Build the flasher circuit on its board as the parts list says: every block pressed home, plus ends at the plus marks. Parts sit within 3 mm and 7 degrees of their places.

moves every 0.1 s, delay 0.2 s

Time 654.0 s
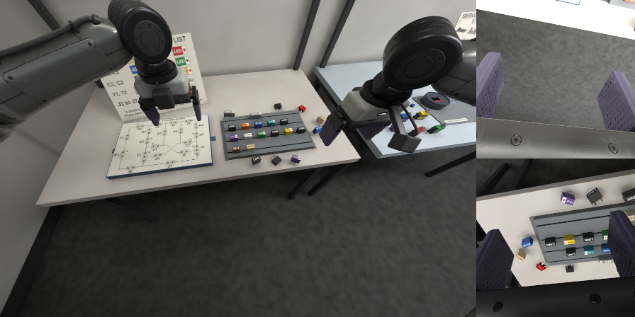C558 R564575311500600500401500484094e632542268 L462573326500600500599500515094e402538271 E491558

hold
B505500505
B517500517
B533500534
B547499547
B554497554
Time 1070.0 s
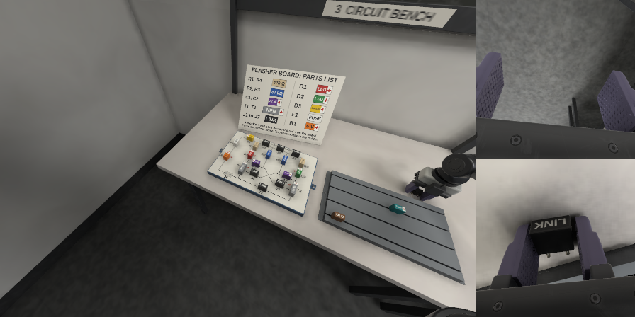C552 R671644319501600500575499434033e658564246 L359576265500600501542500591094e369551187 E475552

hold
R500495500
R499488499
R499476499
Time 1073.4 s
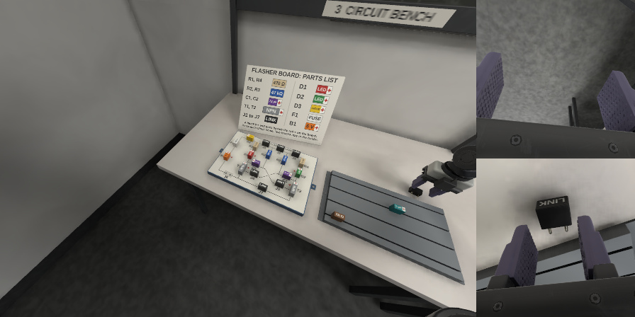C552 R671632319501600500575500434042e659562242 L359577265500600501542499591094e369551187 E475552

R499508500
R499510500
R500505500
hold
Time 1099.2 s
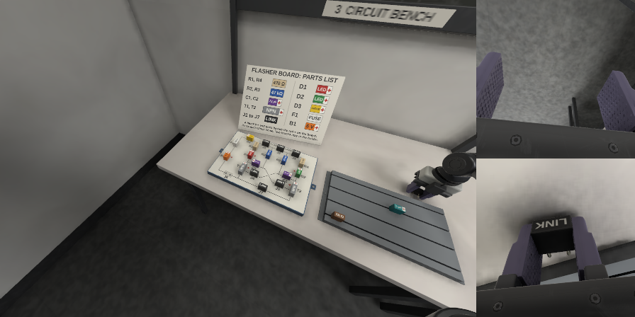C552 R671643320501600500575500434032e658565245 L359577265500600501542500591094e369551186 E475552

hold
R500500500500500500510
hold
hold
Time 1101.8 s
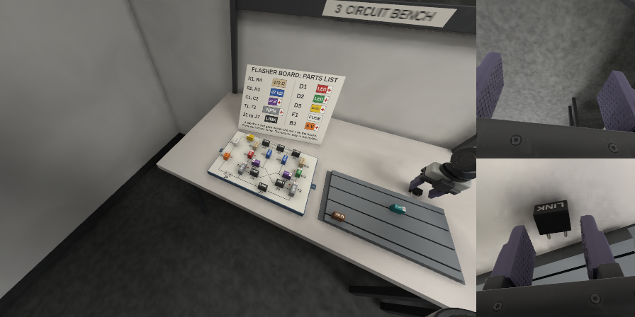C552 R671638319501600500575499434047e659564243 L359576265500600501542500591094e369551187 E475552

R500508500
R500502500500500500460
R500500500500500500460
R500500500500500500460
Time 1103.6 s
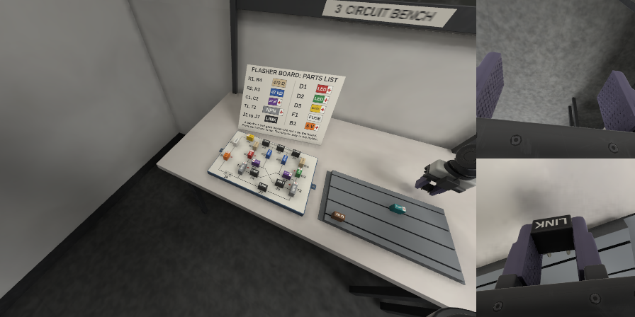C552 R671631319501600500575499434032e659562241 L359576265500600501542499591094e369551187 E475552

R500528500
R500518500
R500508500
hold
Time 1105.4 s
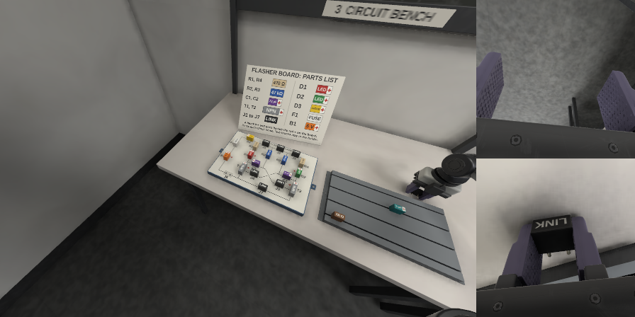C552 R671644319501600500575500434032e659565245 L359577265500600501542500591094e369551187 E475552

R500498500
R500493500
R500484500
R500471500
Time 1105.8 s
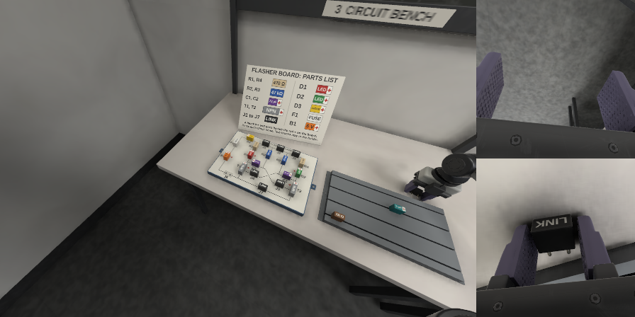C552 R671642319501600500575500434042e659565245 L359577265500600501542500591094e369551187 E475552

R500464500500500500513
R500473500
hold
R499504500
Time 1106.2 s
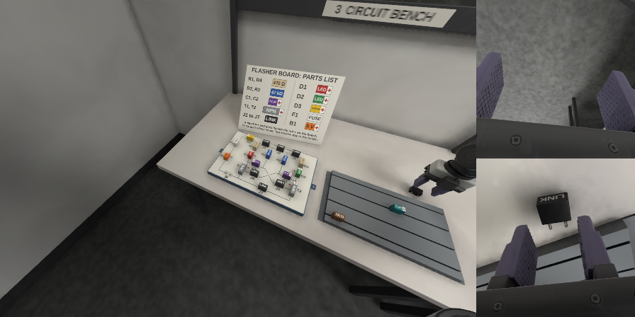C552 R671631319501600500575500434042e659563241 L359577265500600501542499591094e369551187 E475552

R499511500
R500508500
hold
hold
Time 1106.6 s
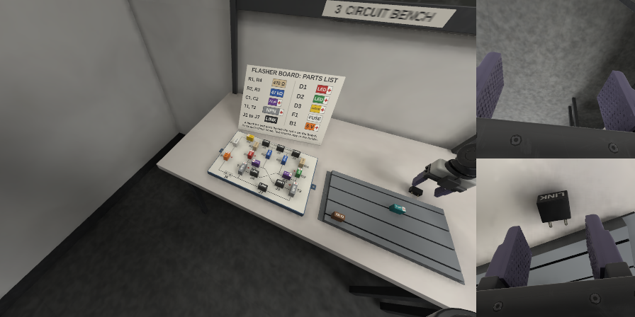C552 R671633319501600500575500434055e659563242 L359577265500600501542500591094e369551187 E475552

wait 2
R500506500500500500492
R501512500
R501518500
R500521500
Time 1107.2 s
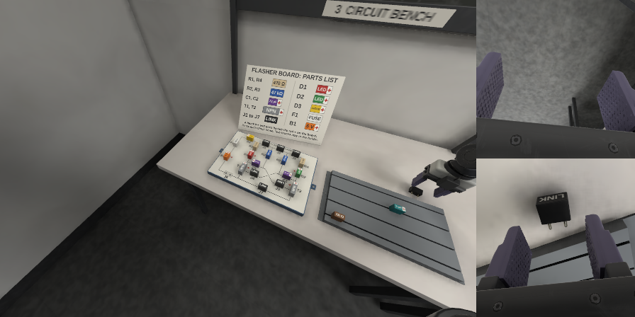C552 R671634319501600500575500434055e659563242 L359577265500600501542500591094e369551187 E475552

R499520500
R500515500
R501508500
R500503500500500500460
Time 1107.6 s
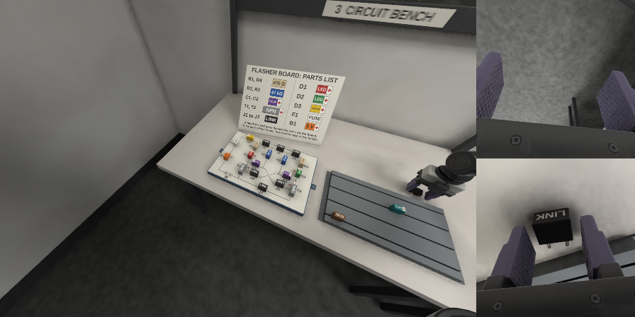C552 R671642319501600500575500434047e658565245 L359577265500600501542500591094e369551187 E475552

R500500500500500500460
R500500500500500500462
hold
R500499499
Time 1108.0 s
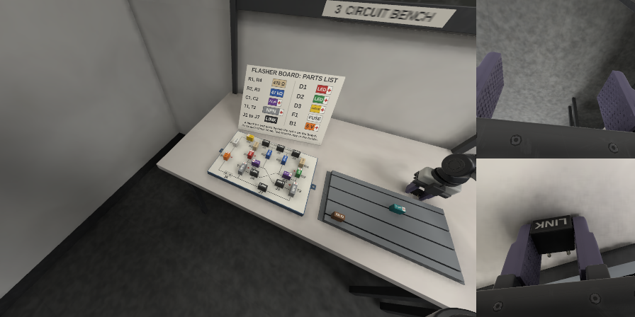C552 R671644319501600500575500434032e658565245 L359577265500600501542500591094e369551187 E475552

R499495499
R499488499
R499476499
R500468499e501496487
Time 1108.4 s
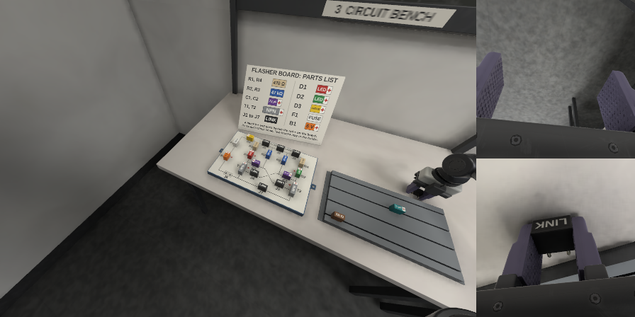C552 R671642319501600500575500434032e659564244 L359577265500600501542500591094e369551186 E475552

R500473501
R501487502
R500509502
R500527501
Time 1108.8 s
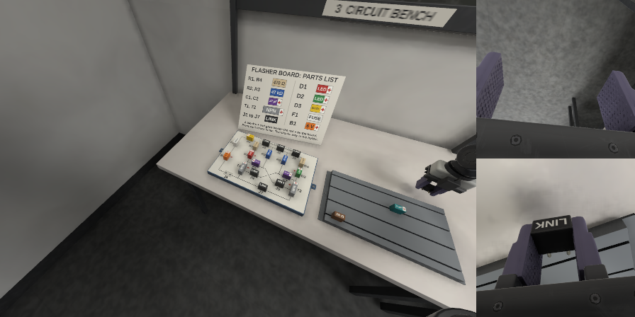C552 R671631319501600500575500434032e659563241 L359576265500600501542500591094e369551187 E475552

R500528500
R500518499
R500508500
hold
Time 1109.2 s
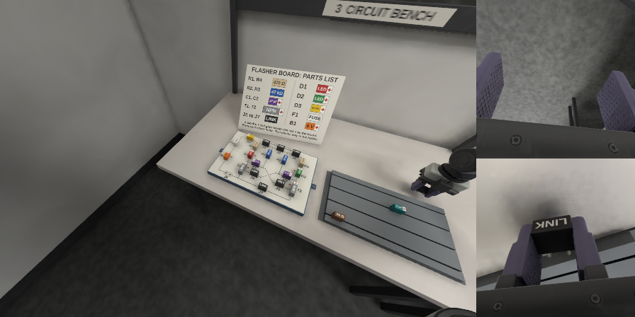C552 R671639319500600500575500434032e659564244 L359576265500600501542500591094e369551187 E475552

hold
hold
R500501500
R500504500
R500505500
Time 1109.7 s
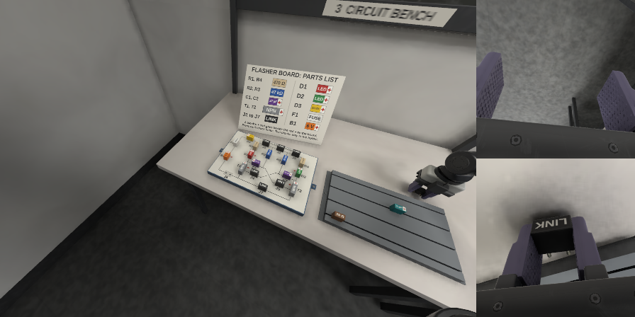C552 R671641319501600500575500434032e659564244 L359576265500600501542500591094e369551187 E475552

R500505500
R500504500
hold
hold
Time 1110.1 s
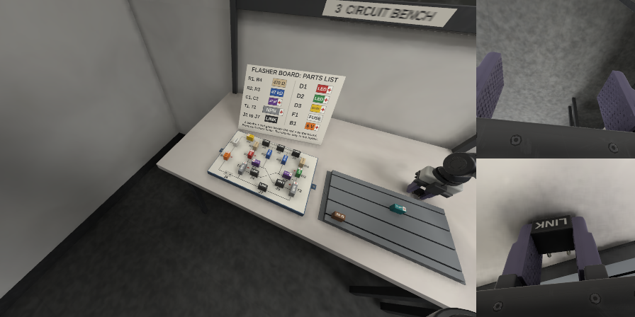C552 R671643319501600500575500434032e658565245 L359576265500600501542500591094e369551187 E475552

R500500500500500500510
hold
hold
hold
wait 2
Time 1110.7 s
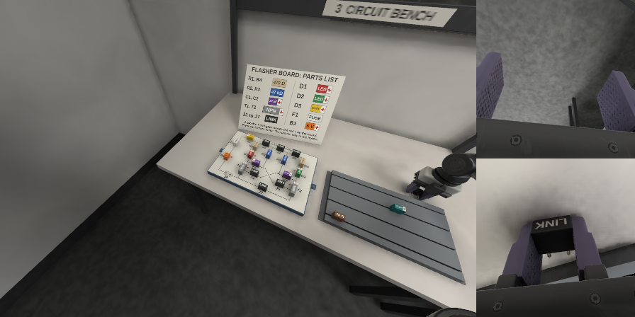C552 R671643319501600500575500434035e658565245 L359576265500600501542500591094e369551187 E475552

hold
R500496500
R500489500
R500477500
R500465500500500500513
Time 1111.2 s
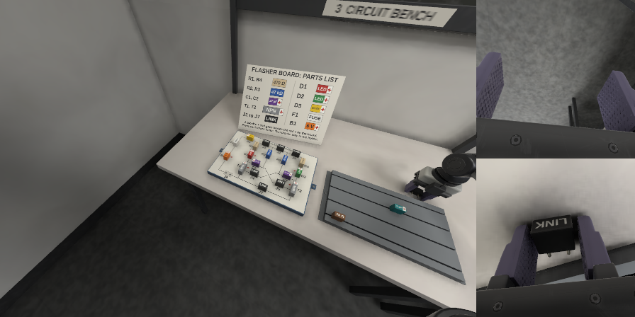C552 R671642319501600500575500434042e658564245 L359576265500600501542500591094e369551187 E475552

R500468500
R500481499
R500498500
R500509500
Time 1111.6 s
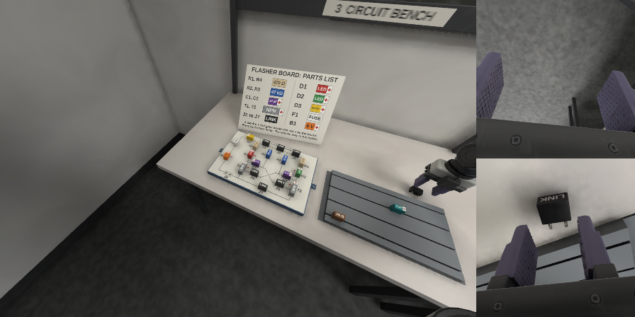C552 R671630319501600500575500434042e659562241 L359576265500600501542499591094e369551187 E475552

R499510500
hold
R500501500
hold
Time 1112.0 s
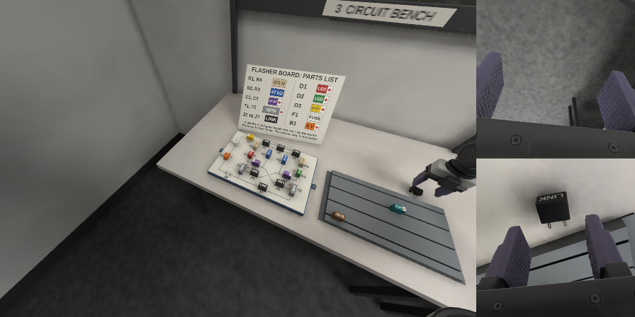C552 R671632319501600500575500434055e659562242 L359576265500600501542500591094e369551187 E475552

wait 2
R500505500500500500492
R501511500
R501518500e500506503
R500521500e500507504
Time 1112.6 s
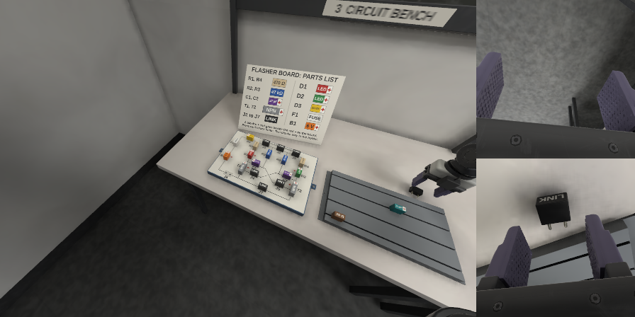C552 R671633319501600500575500434055e659562242 L359576265500600501542500591094e369551187 E475552

R499520500
R499515500
R500508500
R501502500500500500460
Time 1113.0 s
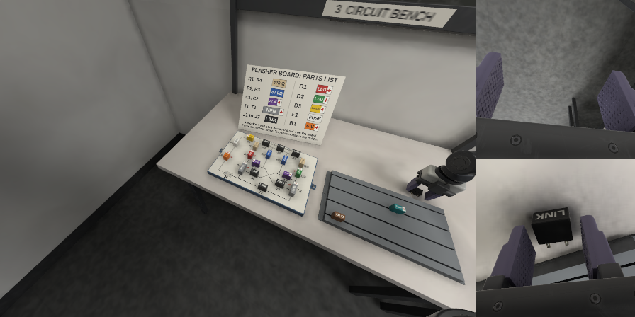C552 R671642319501600500575500434047e659565244 L359576265500600501542500591094e369551187 E475552

R501500500500500500460
R500500500500500500460
R500500500
R500500500500500500461
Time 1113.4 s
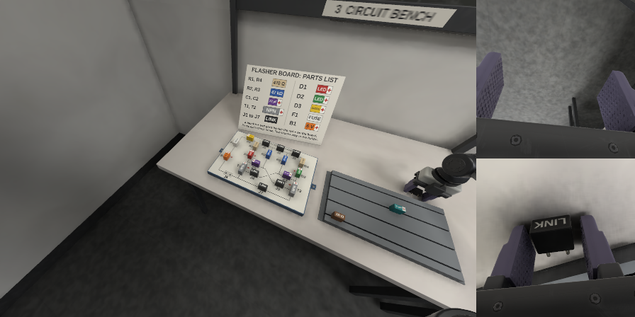C552 R671643319501600500575500434044e658565245 L359576265500600501542500591094e369551187 E475552

hold
R500499500
R499494499
R499488498
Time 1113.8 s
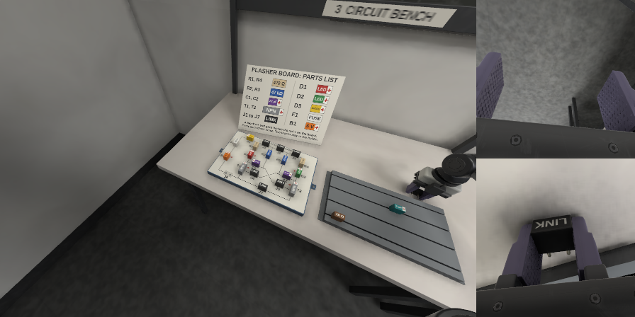C552 R671643319500600500575500434032e659565245 L359576265500600501542500591094e369551187 E475552

R499477499
R499469500
R500473501
R501486501
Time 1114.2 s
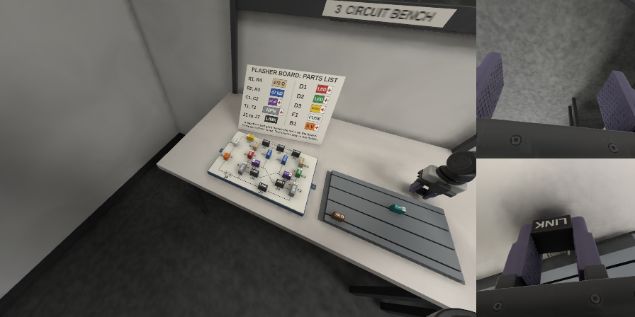C552 R671637319501600500575500434032e659563242 L359576265500600501542500591094e369551187 E475552

R501509502
R500527501
R500528500
R500518499
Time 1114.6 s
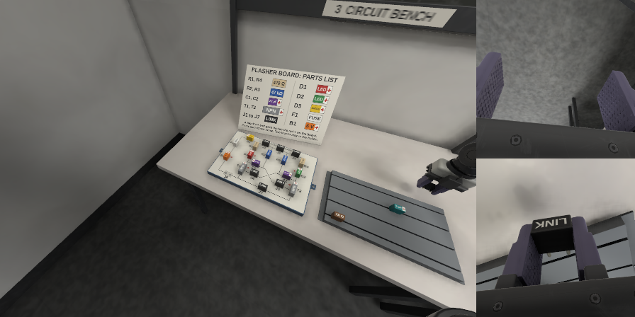C552 R671633319500600500575500434032e659563242 L359576265500600501542500591094e369551187 E475552

R501508500
hold
hold
hold
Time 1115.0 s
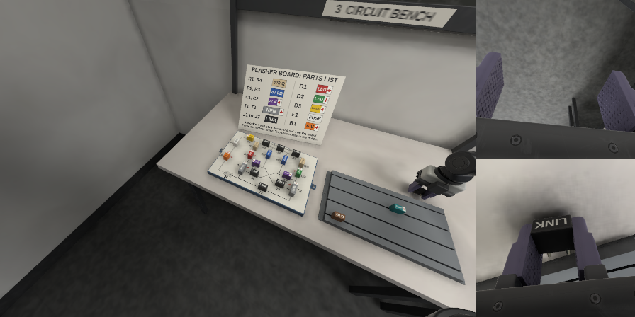C552 R671641319500600500575500434032e659564244 L359576265500600501542500591094e369551187 E475552

R500501500
R500504500
R499505500
R499505500
R500504500
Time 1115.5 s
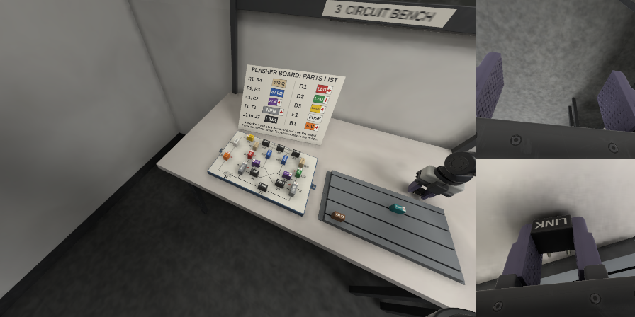C552 R671642319500600500575500434032e658564245 L359576265500600501542500591094e369551187 E475552

hold
hold
R500500500500500500510
hold
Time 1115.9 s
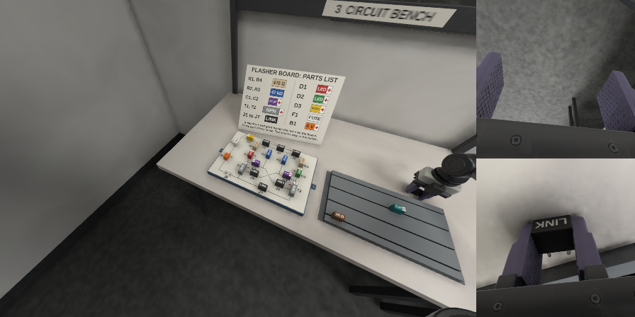C552 R671643319500600500575500434032e658565245 L359576265500600501542500591094e369551187 E475552

hold
hold
hold
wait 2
R500496500
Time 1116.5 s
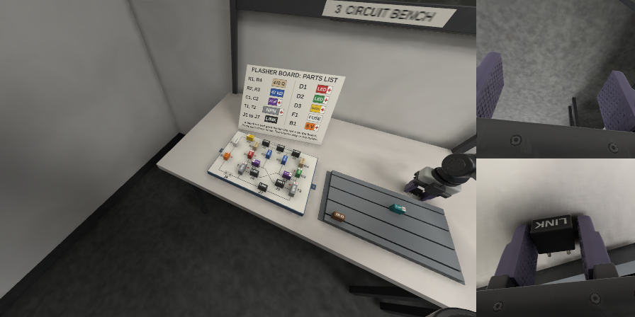C552 R671643319500600500575500434042e658565245 L359576265500600501542500591094e369551187 E475552

R500489500
R500477500e501497490
R500465500500500500513e502498488
R500468500e501496491
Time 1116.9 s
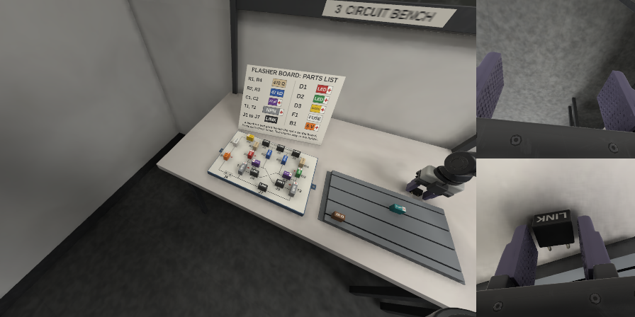C552 R671639319501600500575500434042e659564244 L359576265500600501542499591094e369551187 E475552

R500481500e500496495
R500498500
R500508500
R500511500
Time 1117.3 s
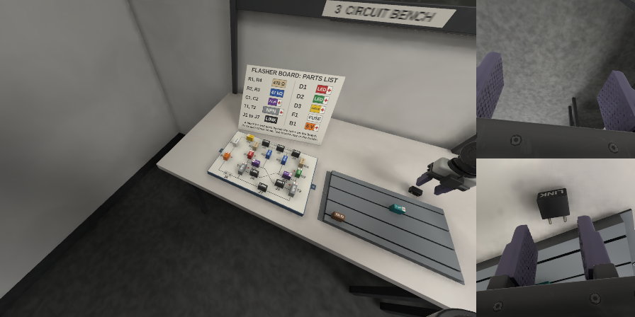C552 R671630319501600500575500434050e659563241 L359577265500600501542500591094e369551187 E475552

hold
hold
hold
hold
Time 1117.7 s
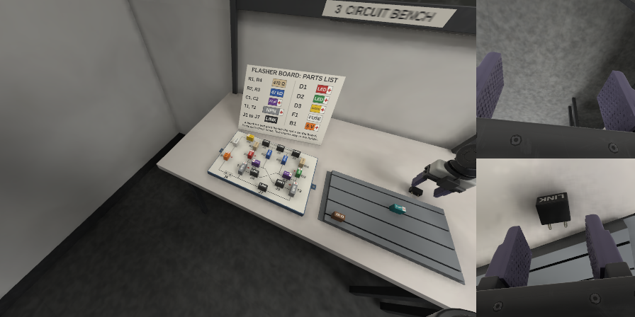C552 R671633319500600500575500434055e659563242 L359576265500600501542499591094e369551187 E475552

hold
R500505500500500500492
R500511500
R500518500
R500521500
R500520500
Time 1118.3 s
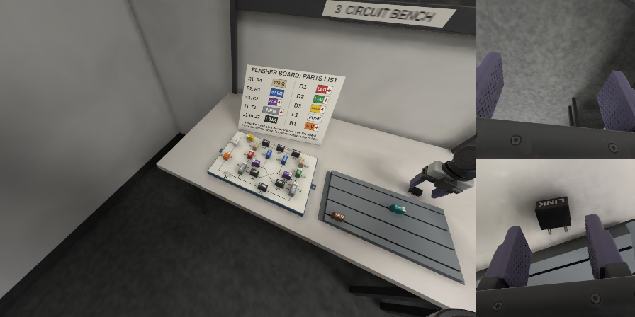C552 R671636319500600500575500434055e659564242 L359577265500600501542500591094e369551187 E475552

R499515500
R500508500
R500502500500500499460
R500500500500500499460
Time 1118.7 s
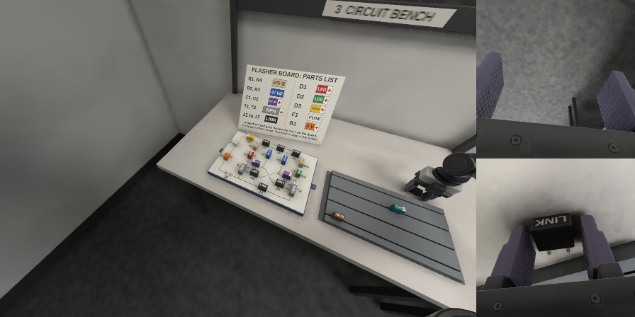C552 R671643319500600500575500434047e659565245 L359576265500600501542500591094e369551187 E475552

R500500500500500500462
hold
R500499499
R500495499
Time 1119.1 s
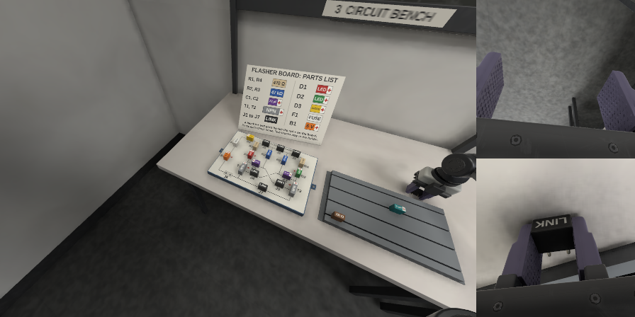C552 R671643319501600500575499434032e658565245 L359576265500600501542500591094e369551187 E475552

R499489498
R499477499
R499469500
R501473501
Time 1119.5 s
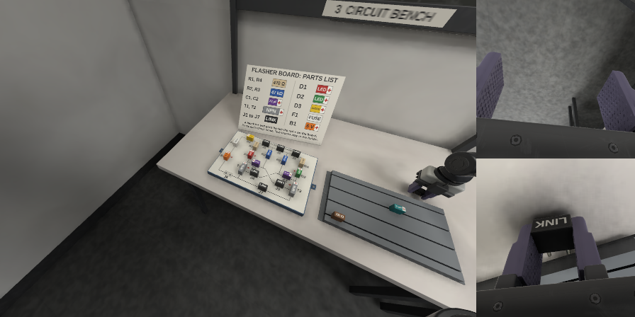C552 R671640319501600500575499434032e659564244 L359576265500600501542500591094e369551187 E475552

R501486501
R501509501
R500527501
R500528501e500510508
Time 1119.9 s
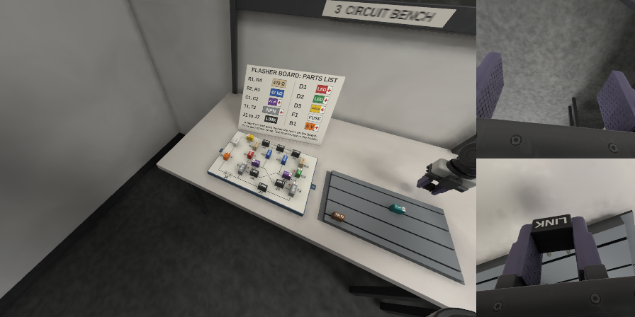C552 R671631319501600500575500434032e659562241 L359577265500600501542499591094e369551187 E475552

R500518500e500507503
R500508500
hold
hold
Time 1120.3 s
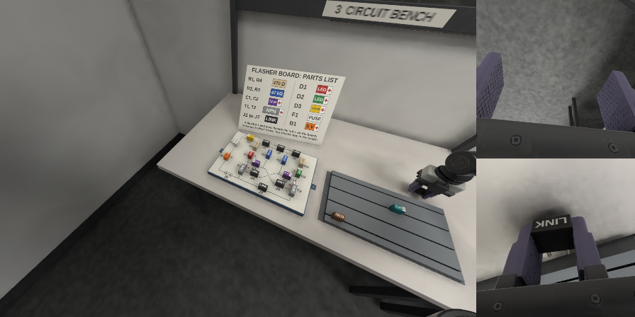C552 R671642319501600500575499434032e659565244 L359577265500600501542500591094e369551187 E475552

hold
R500501500
R500503500
R500505500
R499505500
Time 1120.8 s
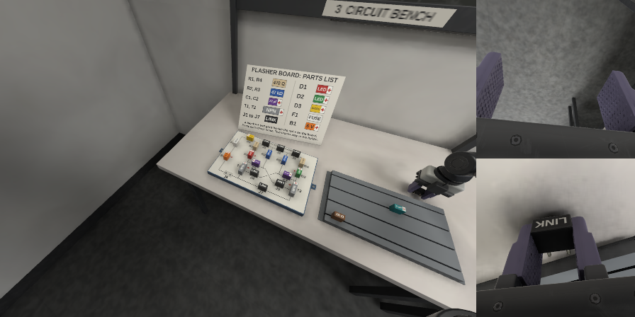C552 R671642319501600500575499434032e659565244 L359576265500600501542500591094e369551187 E475552

R500504500
R500502500
hold
hold
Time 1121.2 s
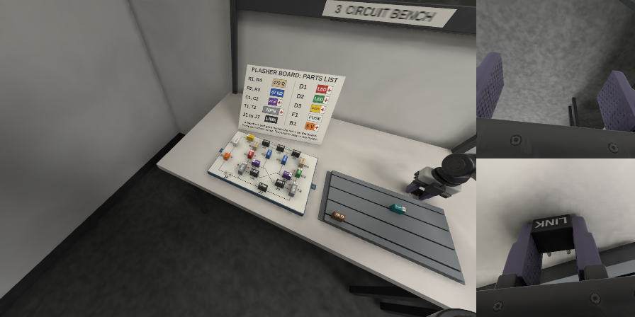C552 R671643319501600500575499434032e659565245 L359576265500600501542500591094e369551187 E475552

R500500500500500500510
hold
hold
hold
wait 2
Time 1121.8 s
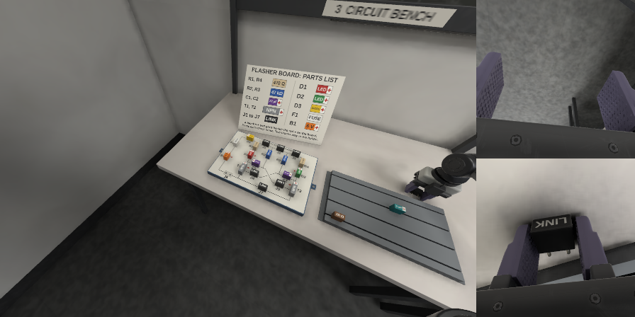C552 R671643319501600500575499434042e659565245 L359576265500600501542500591094e369551187 E475552

R500497500
R500491500
R500480500
R500467500
R500466500500500500513
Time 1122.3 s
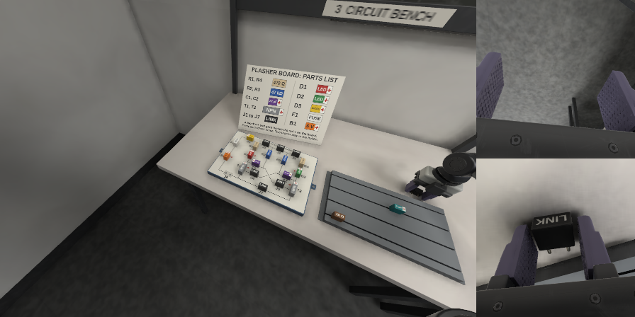C552 R671642319501600500575499434042e659565244 L359576265500600501542500591094e369551187 E475552

R500478500
R500495500
R500507500
R500511500
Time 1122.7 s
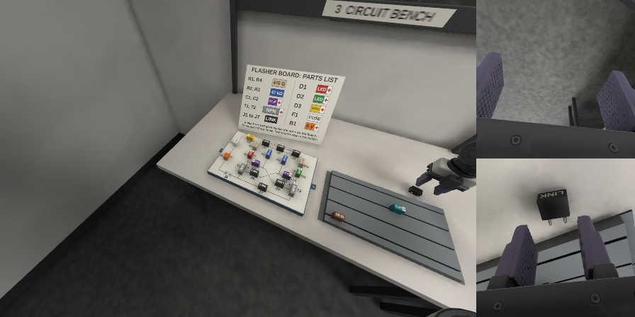C552 R671630319501600500575499434047e659563241 L359576265500600501542499591094e369551187 E475552

hold
hold
hold
R500505500500500500492
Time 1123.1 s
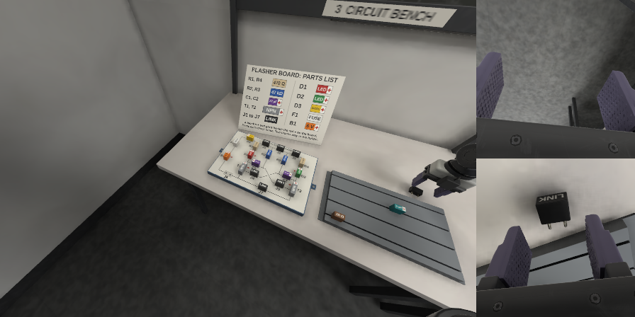C552 R671633319501600500575499434055e659563242 L359576265500600501542500591094e369551187 E475552

R500511500
R500518500
R500521500
R500520500
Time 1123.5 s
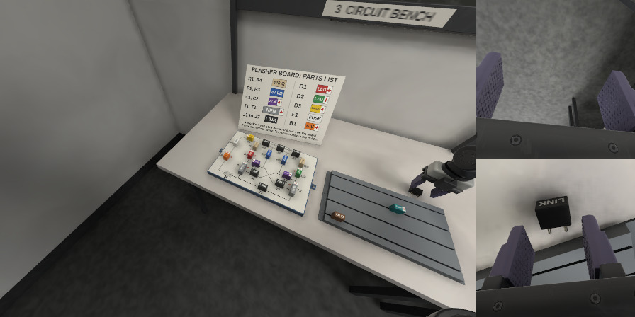C552 R671637319501600500575499434047e659564243 L359576265500600501542500591094e369551187 E475552

R500515500
R500508500
R500503500500500500460
R500500499500500500460
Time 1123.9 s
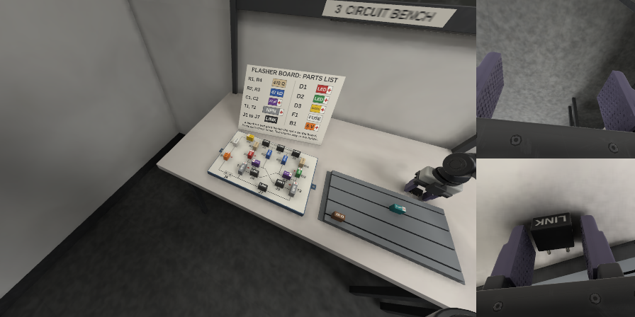C552 R671643319501600500575499434047e659565245 L359576265500600501542500591094e369551187 E475552

R501500499500500500460
hold
R500500500
R499500501500500500460
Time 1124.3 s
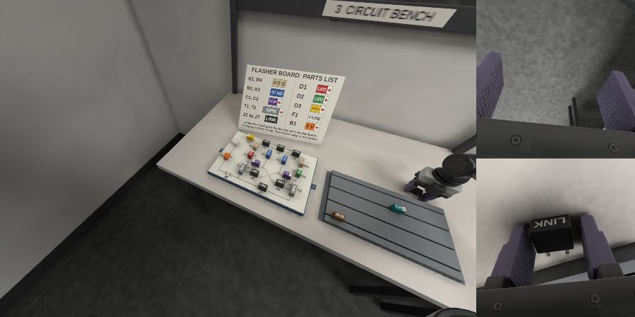C552 R671643319501600500575499434040e658565245 L359576265500600501542500591094e369551187 E475552

hold
R500500500
R500499499
R500495499
R499488499
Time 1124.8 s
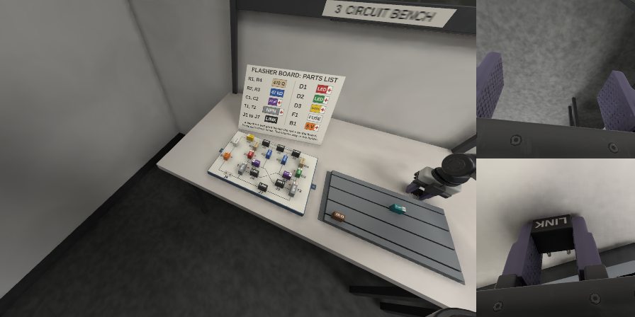C552 R671643319501600500575500434032e658565245 L359576265500600501542500591094e369551187 E475552

R499477499
R499469500e501496488
R501473501e501499492
R501486502
